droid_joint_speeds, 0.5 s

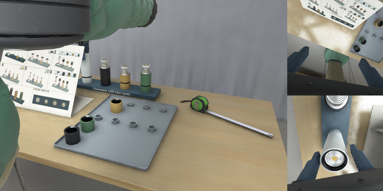R joints 83 6 -92 53 85 -83 132, 981 86 167, 0 0 -100, -99 -11 0, 64. L joints 108 50 -89 123 -73 97 -107, 618 175 482, 0 0 -100, 0 -100 0, 110. Torso joints 814. Camera -150 -400 511, 89 14 -43, 16 -99 1

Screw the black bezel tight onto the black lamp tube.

[0.04, 0.02, 0.04, 0.03, 0.01, -0.05, 0.06, 0.42, 0.00, 0.00, 0.00, 0.00, 0.00, 0.00, 0.00, 0.00, 0.000]
